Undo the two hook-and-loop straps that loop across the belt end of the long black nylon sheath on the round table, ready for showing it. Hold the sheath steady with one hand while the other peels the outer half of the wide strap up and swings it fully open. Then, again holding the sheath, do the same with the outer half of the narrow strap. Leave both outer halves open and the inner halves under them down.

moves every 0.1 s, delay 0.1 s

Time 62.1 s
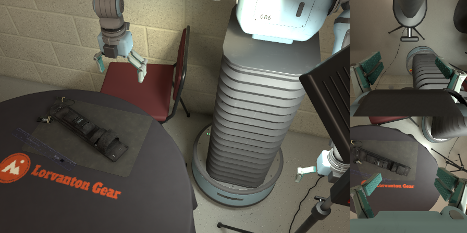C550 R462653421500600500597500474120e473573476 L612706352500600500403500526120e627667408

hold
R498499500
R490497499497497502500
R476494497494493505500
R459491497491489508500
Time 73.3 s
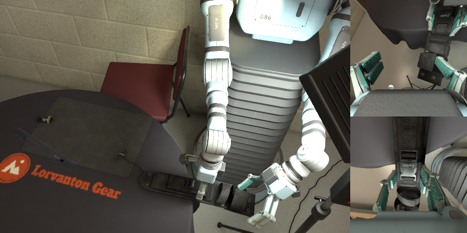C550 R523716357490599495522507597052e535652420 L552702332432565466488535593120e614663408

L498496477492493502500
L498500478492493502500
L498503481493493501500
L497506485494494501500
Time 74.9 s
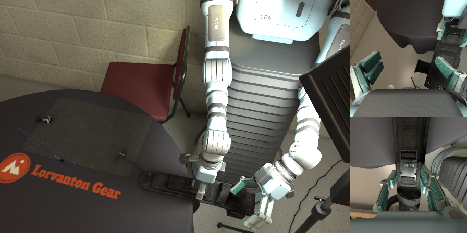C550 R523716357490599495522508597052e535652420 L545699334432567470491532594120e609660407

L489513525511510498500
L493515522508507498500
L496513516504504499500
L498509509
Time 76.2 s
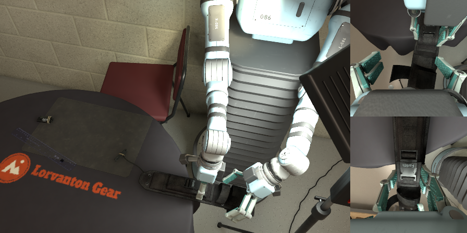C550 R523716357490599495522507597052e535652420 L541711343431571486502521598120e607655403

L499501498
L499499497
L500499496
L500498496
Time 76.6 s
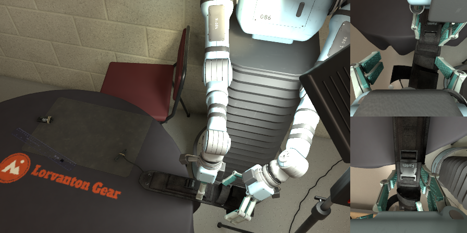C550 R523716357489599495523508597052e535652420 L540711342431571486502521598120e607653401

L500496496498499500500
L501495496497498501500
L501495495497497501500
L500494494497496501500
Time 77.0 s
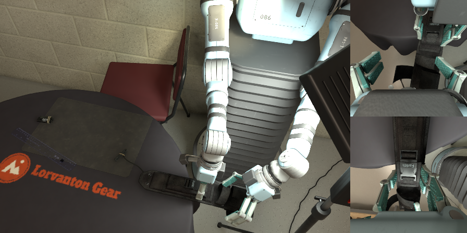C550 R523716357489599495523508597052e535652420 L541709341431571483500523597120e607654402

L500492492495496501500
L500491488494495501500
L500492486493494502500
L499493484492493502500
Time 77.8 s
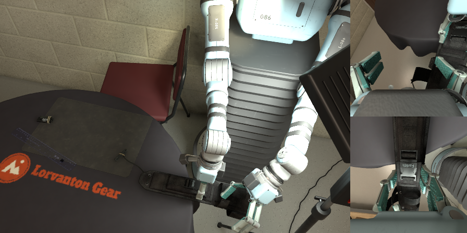C550 R523716357490599495522508597052e535652420 L540705329433562459483540590120e606656405

L499505491494495501500
L500505494495496501500
L500504497497497500500
L500502499499498500500
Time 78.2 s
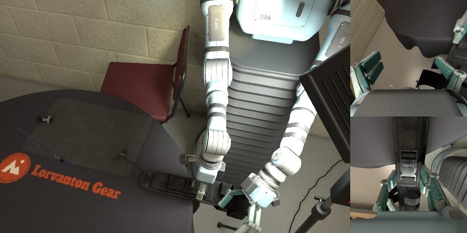C550 R523716357490599495522507597052e535652420 L540707326435557450476547585120e605654404

hold
L500500500
hold
hold
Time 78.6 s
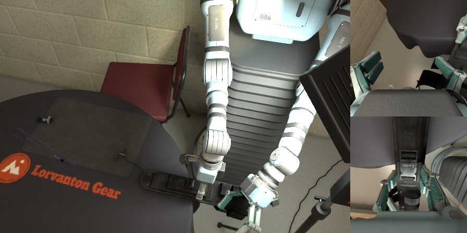C550 R523716357489599495523507597052e535652420 L540708325436557449475547585120e605654404

L500499500
L502494501
L506488503
L513481508502502504500
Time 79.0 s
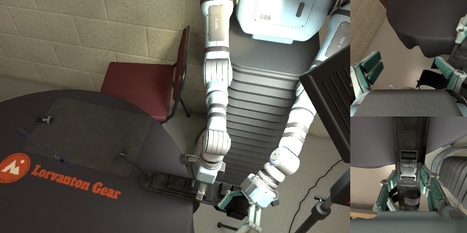C550 R523716357490599495522507597052e535652420 L541706326436557449475547585120e606658407

R500498500 L519475513504505508500
R500495500499500500500 L522475517506508511500
R499491501498500500500 L523478519508510513500
R496485502497500500500 L526479522508510513500
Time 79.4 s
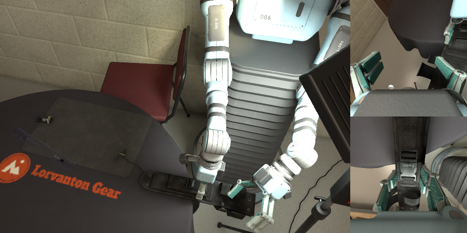C550 R523714357490599494522508597052e536654421 L549696331426553458476538589120e615667412

R492478502496500500500 L527481523506508511500
R482473504494500500500 L521486520503506507500
R472471506492500500500 L512492513
R462471508491502500500 L505496506
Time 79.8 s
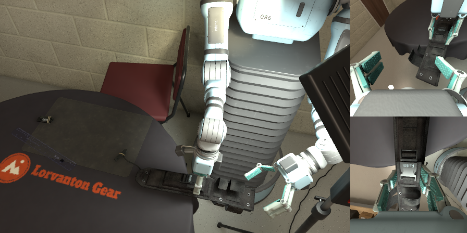C550 R518704358490598485522517596052e532660426 L559689340417546468481529594120e624672415

R457472509492503500500 L501499502501501501500
R456472510492504500500
R458472513491505500500
R459470517491505499500
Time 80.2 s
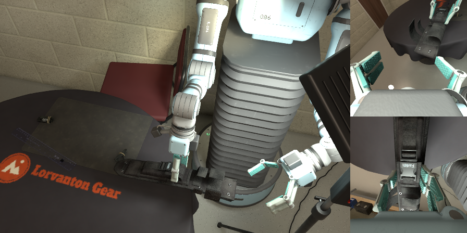C550 R500692363490596472527529592052e518663432 L560689341416545470481528594120e625672415

R461468520493506498500
R462468522494507498500
R463469524494507498500
R465469527495508498500
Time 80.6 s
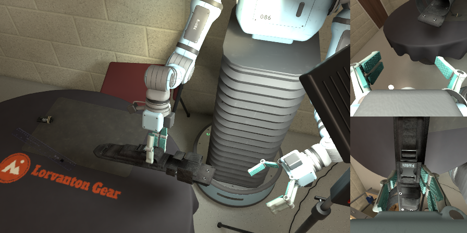C550 R484679372490592462536539585052e500661441 L560689341416545470481528594120e625672415

R466469529496508497500
R467470531498508496500
R467471533499508496500
R467474536500509497500
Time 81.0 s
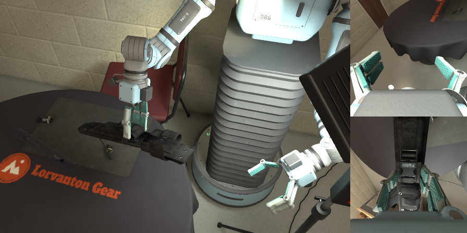C550 R470666384491590458547541578052e481652455 L560689341416545470481528594120e625672415

R467477538502509497500
R467482540504508497500
R467487540505507497500
R467493541507506498500
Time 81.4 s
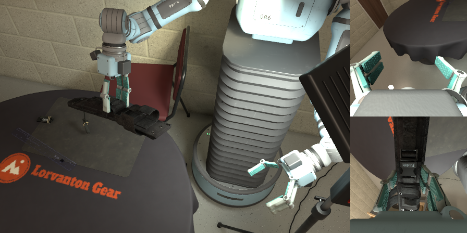C550 R456658401491592462558536573052e468637473 L560689341416545470481528594120e625672415

R467498543509505498500
R468503542509503499500
R468506541510502500500
R470506538510501501500
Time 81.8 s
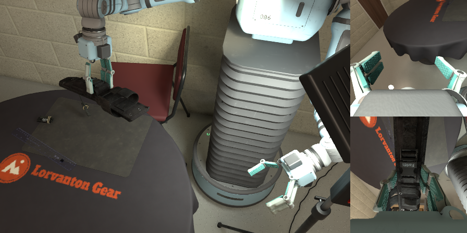C550 R441658418493596474563525573052e464622488 L560689341416545470481528594120e625672415

R471505533509500501500 L500500500
R474506528508500502500
R478509524507500502500
R483513519506500502500
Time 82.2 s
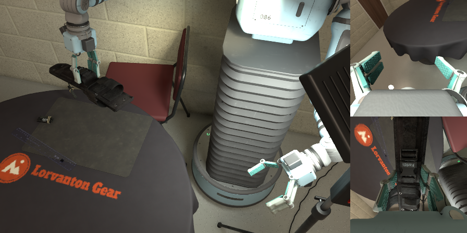C550 R429661432492599485563516576052e464615491 L560689341416545470481528594120e625672415

R488516514505500502500
R494520508504500501500
R498524503503500501500
R502529499503499502500
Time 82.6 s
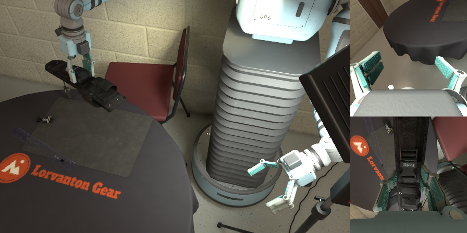C550 R424669437491599492563512577052e464620490 L560689341416545470481528594120e625672415

R504533498503499502500
R504536499503499501500
R502538499502499501500
R500538494501499502500
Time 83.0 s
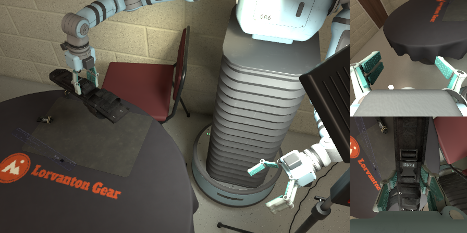C550 R425684437490599496561510578052e467632488 L560689341416545470481528594120e625672415

R499535489501500502500
R497532483501500502500
R496527479501499502500
R496522478
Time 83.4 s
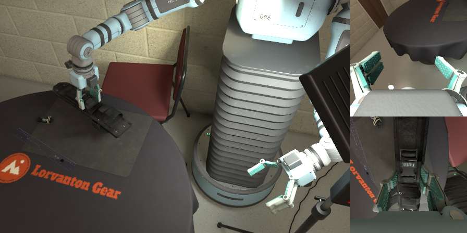C550 R424700432489599497560509579052e472645476 L560689341416545470481528594120e625672415

R495518478
R495515480
R496513482
R498513486
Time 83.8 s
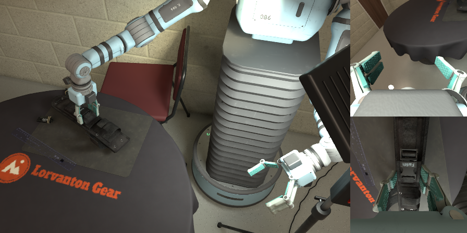C550 R422708424488599498560509580052e475647462 L560689341416545470481528594120e625672415

R499512490
R499510494
R500508498
R501505499
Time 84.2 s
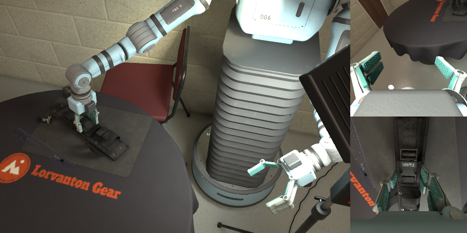C550 R421714420487599498560509580052e477646456 L560689341416545470481528594120e625672415

R500503500
R500501500
hold
hold
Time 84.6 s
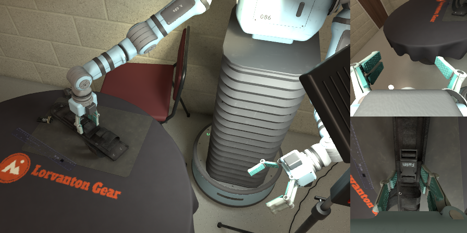C550 R421715420487599498560510580052e477646456 L560689341416545470481528594120e625672415

R500501500500500500520
hold
hold
hold
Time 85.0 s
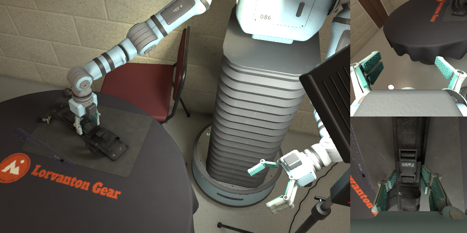C550 R421715420487599498560510580072e477646455 L560689341416545470481528594120e625672415

R500499500
R500496500
R501492500500500500506
R502485500
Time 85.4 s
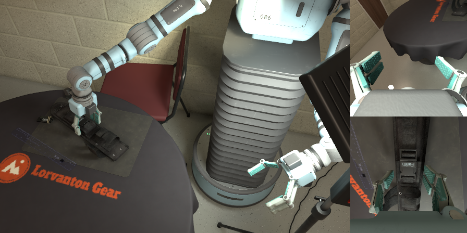C550 R421714420487599498560510580072e477646457 L560689341416545470481528594120e625672415

R503478501500500500513
R504470501
R504467501500500499504
R503469501
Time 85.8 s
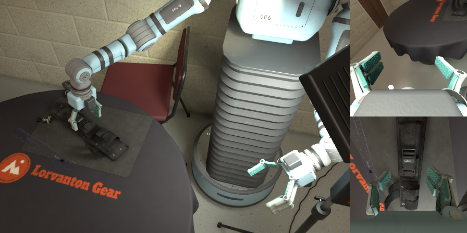C550 R422703420486599498560510580088e475646463 L560689341416545470481528594120e625672415

R503475501
R502482501
R501489501
R501495500
